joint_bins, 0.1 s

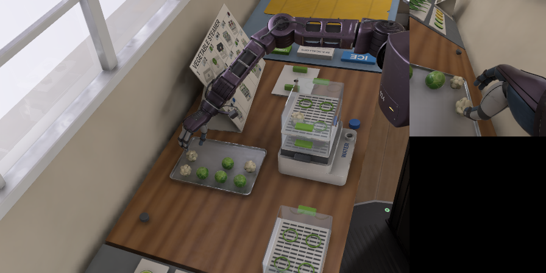R joints 97 29 -121 69 75 -16 36, 694 -100 76, 26 12 -96, 87 41 29, 45, tips 12 11 105, 20 68 105, 5 68 105, -8 34 55, -18 33 50. Torso joints 635. Base. Camera 672 945 1057, -1 -74 -67, -98 13 -13

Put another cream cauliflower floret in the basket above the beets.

126 128 130 127 122 128 133 143 128 128 128 128 128 128 128 128 128 128 128 128 128 128 128 128 128 128 128
